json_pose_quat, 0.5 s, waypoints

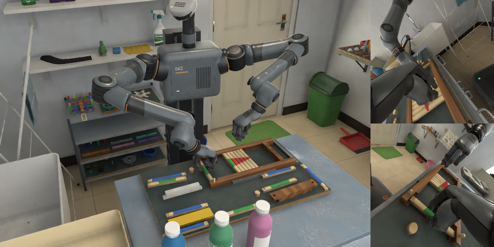R 489 -48 920, 1 0 -100, -20 98 -1, 12, tips 17 32 123, 25 61 124, 6 60 124, -14 42 57. L 401 141 986, 0 0 -100, -13 99 0, 4, tips 17 -37 123, 24 -57 125, 6 -57 124, -13 -40 67. Base. Camera 1466 -336 1748, -84 18 -52, 23 97 -2
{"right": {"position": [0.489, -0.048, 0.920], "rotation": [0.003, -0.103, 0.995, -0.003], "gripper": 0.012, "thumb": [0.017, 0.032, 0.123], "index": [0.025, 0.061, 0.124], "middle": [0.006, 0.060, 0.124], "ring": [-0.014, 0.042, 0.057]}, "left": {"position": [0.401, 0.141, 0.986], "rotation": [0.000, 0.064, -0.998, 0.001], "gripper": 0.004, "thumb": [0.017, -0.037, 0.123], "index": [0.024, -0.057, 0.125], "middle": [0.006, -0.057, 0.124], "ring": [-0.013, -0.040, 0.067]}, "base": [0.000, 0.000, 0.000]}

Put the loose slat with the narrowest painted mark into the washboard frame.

{"right": {"position": [0.487, 0.032, 0.921], "rotation": [0.003, -0.104, 0.995, -0.002], "gripper": 0.013, "thumb": [0.016, 0.032, 0.123], "index": [0.025, 0.062, 0.125], "ring": [-0.013, 0.042, 0.057]}, "left": {"position": [0.402, 0.141, 0.986], "gripper": 0.005, "thumb": [0.017, -0.036, 0.124], "index": [0.025, -0.057, 0.125]}}
